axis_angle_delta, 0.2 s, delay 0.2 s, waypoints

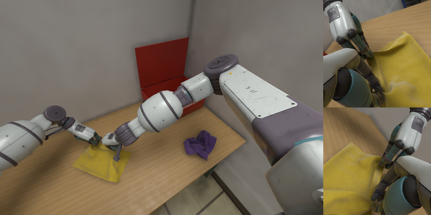R 499 166 875, 9 -3 -100, 55 84 3, 0, tips 20 54 151, 30 70 154, 7 62 151. L 567 300 873, 8 -3 -100, 36 93 0, 0, tips 22 -51 152, 29 -70 154, 6 -63 152. Base. Head -12 45. Camera 115 -17 1546, 69 -15 -71, -21 -98 0

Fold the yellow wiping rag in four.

right position: 1.0 1.6 -0.2; rotation: 0.83 -0.55 0.10 15.4; thumb: 0.4 2.1 -0.9; index: -0.1 -2.0 -0.8; middle: -0.1 -0.2 -0.1
left position: 1.2 1.8 -0.4; rotation: 0.84 -0.53 0.12 17.2; thumb: 0.2 -2.4 -1.1; index: 0.0 1.8 -0.8; middle: 0.0 0.5 -0.2
base: -0.1 0.0 0.0
